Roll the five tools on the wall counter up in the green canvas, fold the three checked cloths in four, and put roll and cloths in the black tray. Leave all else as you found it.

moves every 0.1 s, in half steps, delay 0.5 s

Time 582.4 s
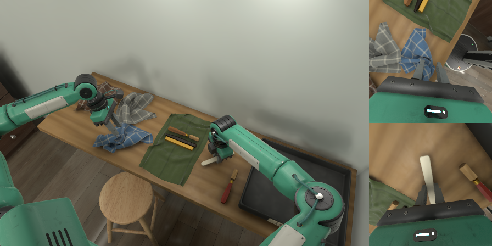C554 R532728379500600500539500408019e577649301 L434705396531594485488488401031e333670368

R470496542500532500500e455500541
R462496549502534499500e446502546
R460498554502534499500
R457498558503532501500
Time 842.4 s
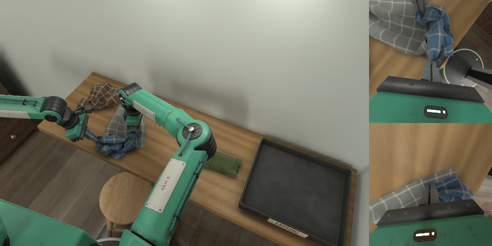C554 R448731409500599483493483402003e508654350 L408721395541591502504500400003e294658386

hold
hold
hold
L499500498
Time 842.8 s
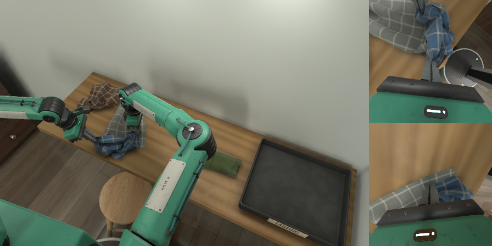C554 R448731409500599483493484402003e508654350 L407721395541591502504500400003e293658385

L497500497
L495500498
L495498498
L495498498
L495498498
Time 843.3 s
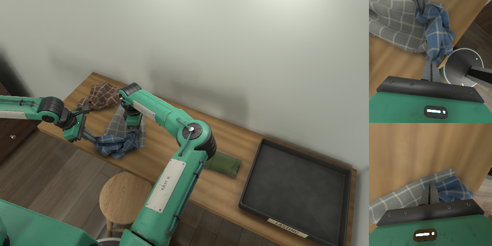C554 R448731409500599483493484402003e508654350 L406721395541591502504500400003e292657385

L497500497
hold
hold
hold
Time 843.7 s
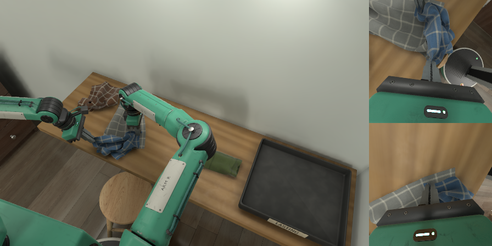C554 R448731409500599483493483402003e508654350 L405721394541591501503500400003e291657384

L499498498
L497498497
L497500497
L497500497
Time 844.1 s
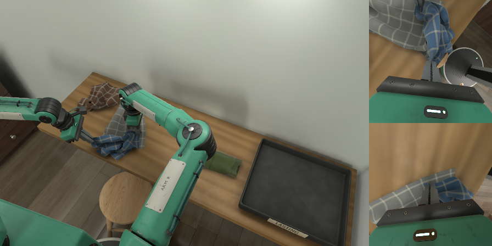C554 R448731409500599483493483402003e508654350 L404721394541591501504500400003e290657384

L495500498
L495498498
hold
hold
L501500497
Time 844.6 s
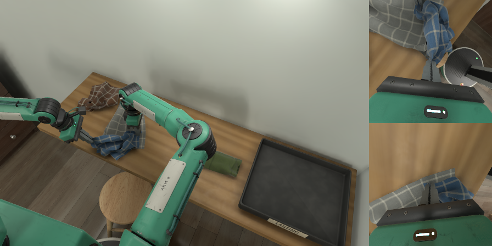C554 R448731409500599483493484402003e508654350 L404721393541591502504500400003e290657383

hold
hold
L499498498
L497498497
L497500497
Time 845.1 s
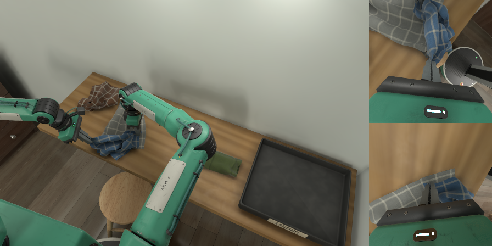C554 R448731409500599483493483402003e508654350 L403721393541591501504500400003e289657382

L497500497
L497500497
L495498498
hold
hold
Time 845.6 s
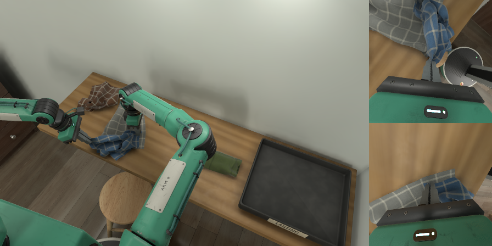C554 R448731409500599483493483402003e508654350 L402721393541591502504500400003e288657382

hold
hold
hold
L499500498
